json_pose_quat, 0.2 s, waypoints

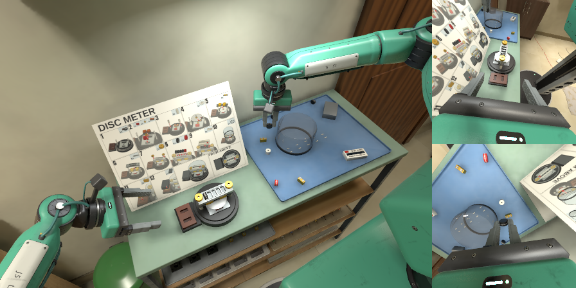R 579 -169 134, -1 -1 -100, 55 83 -1, 19. L 476 281 158, -6 -82 -57, -100 8 0, 88. Base. Camera 109 242 763, 59 -26 -76, -48 -87 -7
{"right": {"position": [0.579, -0.169, 0.134], "rotation": [0.002, -0.289, -0.957, 0.005], "gripper": 0.019}, "left": {"position": [0.476, 0.281, 0.158], "rotation": [0.340, 0.600, -0.651, 0.316], "gripper": 0.088}, "base": [0.000, 0.000, 0.000]}

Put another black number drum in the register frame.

{"right": {"position": [0.564, -0.127, 0.135], "rotation": [0.002, -0.363, -0.932, 0.002], "gripper": 0.014}}
